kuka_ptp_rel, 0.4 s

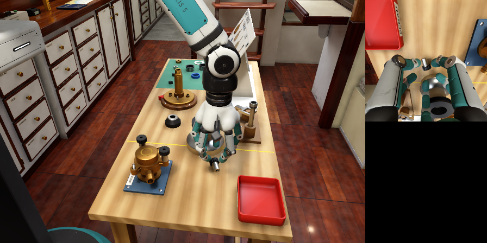R joints -16 59 85 0 36 -115, 630 162 66, 0 0 -100, -66 75 0, 47, tips 0 -32 147, 30 -10 147, 19 26 147, -19 25 147, -30 -9 147. Torso joints 864. Base. Camera 685 -391 529, -20 80 -56, 97 23 -2

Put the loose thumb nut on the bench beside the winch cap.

PTP_REL {A1 -0.11, A2 0.59, A3 -0.43, A4 -0.04, A5 -0.08, A6 9.09}
GRIP(49.6)
SET_thumb({thumb_x 0.0, thumb_y -2.0, thumb_z 0.5})
SET_index({index_x 1.8, index_y -1.0, index_z 0.0})
SET_middle({middle_x 1.0, middle_y 0.9, middle_z 0.0})
SET_ring({ring_x -1.5, ring_y 1.4, ring_z -0.4})
SET_little({little_x -1.8, little_y -1.0, little_z 0.0})
